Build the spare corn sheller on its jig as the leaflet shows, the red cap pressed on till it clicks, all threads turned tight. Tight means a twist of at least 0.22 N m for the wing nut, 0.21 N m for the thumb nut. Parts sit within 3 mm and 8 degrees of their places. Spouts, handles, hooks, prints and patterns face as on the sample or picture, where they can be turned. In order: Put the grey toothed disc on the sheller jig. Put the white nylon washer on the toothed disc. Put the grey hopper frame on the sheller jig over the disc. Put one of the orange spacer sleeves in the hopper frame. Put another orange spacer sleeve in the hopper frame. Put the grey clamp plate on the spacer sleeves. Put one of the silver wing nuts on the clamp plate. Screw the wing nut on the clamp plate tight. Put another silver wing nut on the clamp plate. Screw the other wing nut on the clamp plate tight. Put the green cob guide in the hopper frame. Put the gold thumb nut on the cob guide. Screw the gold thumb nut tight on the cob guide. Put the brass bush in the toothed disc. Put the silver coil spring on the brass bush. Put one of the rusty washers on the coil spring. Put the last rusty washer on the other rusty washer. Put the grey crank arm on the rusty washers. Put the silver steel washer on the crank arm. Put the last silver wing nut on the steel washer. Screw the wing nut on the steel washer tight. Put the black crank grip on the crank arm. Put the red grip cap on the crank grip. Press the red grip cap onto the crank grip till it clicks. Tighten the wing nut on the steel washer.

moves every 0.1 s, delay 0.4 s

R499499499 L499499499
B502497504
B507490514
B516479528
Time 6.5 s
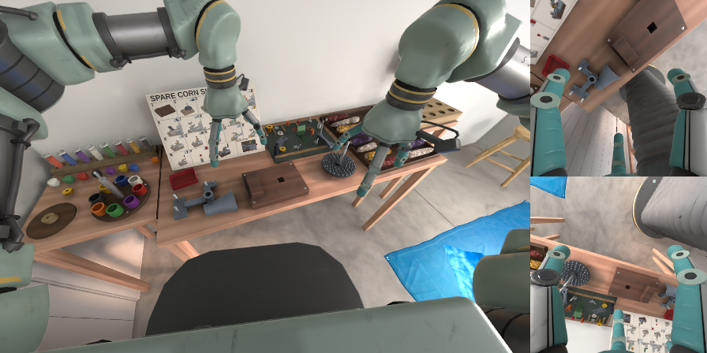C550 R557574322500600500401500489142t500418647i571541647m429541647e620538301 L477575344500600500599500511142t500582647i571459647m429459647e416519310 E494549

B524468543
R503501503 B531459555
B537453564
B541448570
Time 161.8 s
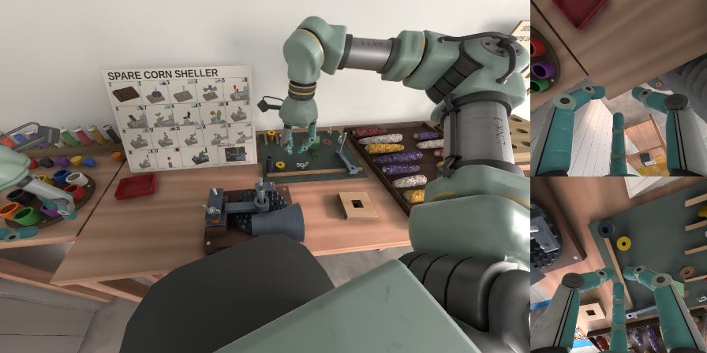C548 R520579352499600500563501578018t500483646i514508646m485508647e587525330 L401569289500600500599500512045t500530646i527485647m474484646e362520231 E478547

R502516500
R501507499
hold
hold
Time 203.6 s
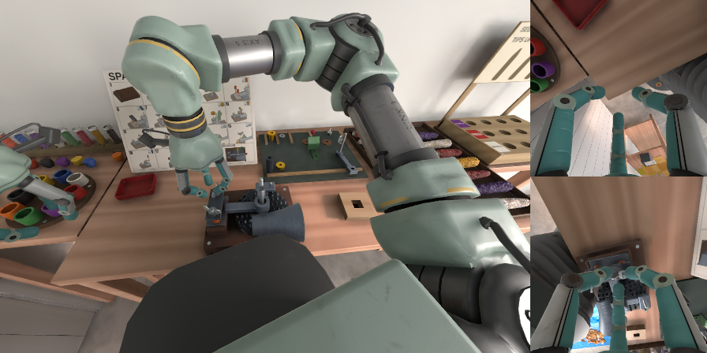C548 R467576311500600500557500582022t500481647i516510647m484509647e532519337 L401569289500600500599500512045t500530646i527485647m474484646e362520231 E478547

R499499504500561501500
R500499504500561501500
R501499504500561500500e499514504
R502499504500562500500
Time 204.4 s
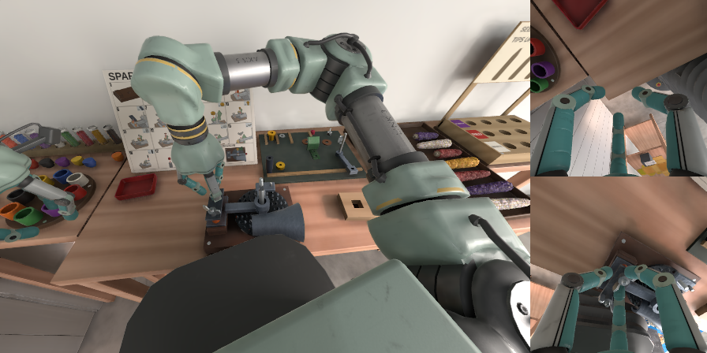C548 R466580313500600500600500500023t500481647i517509647m483511647e531526339 L401569289500600500599500512045t500530646i527485647m474484646e362520231 E478547

R504499501500542500500i497505500
Rm502492498
Ri496510501m503490498
R501499499501502500500i496513502
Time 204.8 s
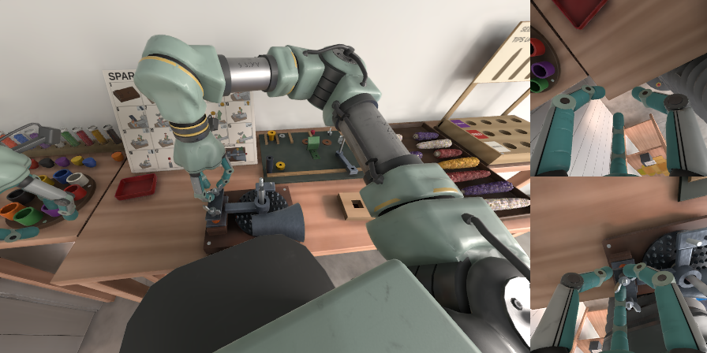C548 R466580314500600500575500434025t500481647i519505646m483514647e531530340 L401569289500600500599500512045t500530646i527485647m474484646e362520231 E478547

Ri496514501m504488497
Ri495515501
Ri495515501m504487497
Ri495516501m504486497
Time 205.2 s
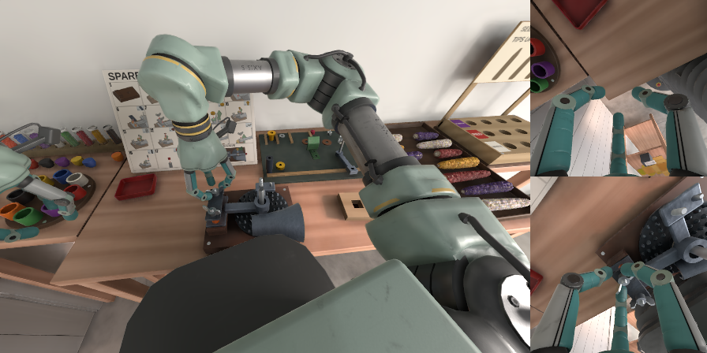C548 R467580315500600499548499412025t500481647i519502645m482516647e531532341 L401569289500600500599500512045t500530646i527485647m474484646e362520231 E478547

R501499499500501500500m505485496
R501499499500508500500i496514501m505484496
R502499499500516500500i496515500m505483495
R502499499500517500500i496516500
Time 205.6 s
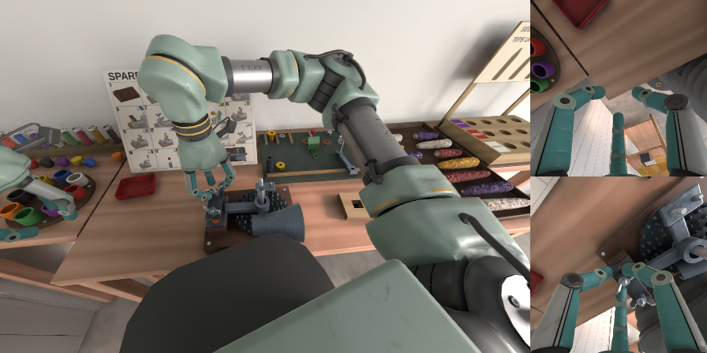C548 R467580315500600500547500412025t500481647i518504646m482515647e531532341 L401569289500600500599500512045t500530646i527485647m474484646e362520231 E478547

Ri495516500m505482494
Ri495517500m506482494
R501499499i495518501m506481494
Rm506481494
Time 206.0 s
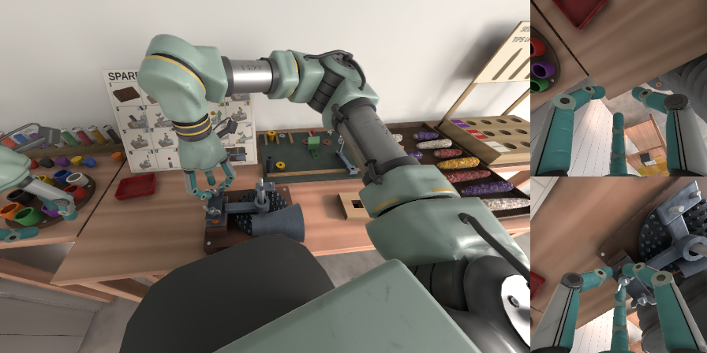C548 R467580315500600500542500409024t500481647i518505646m482513648e531532341 L401569289500600500599500512045t500530646i527485647m474484646e362520231 E478547

Ri494519501m506480494
Ri494519500m506480493
R501499499501505500500i494520500m507480493
R502499500501513500500i493521500e498507501
